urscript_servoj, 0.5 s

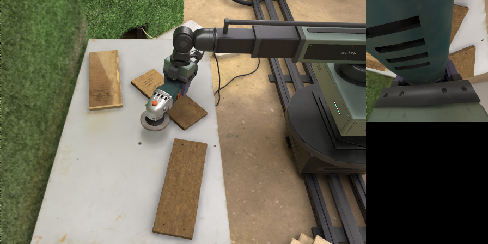R joints 2 113 100 10 -84 -61, 684 12 431, 12 18 -98, -85 53 -1, 60. Torso joints 141. Camera 697 820 1214, -3 -64 -77, -100 2 2
servoj([0.0337, 0.113, 0.100, 0.1829, -1.4598, -1.0625])
rq_move(93)
set_torso([0.141])

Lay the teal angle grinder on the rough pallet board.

servoj([-0.1470, 0.113, 0.100, 0.1835, -1.4461, -1.0155])
rq_move(120)
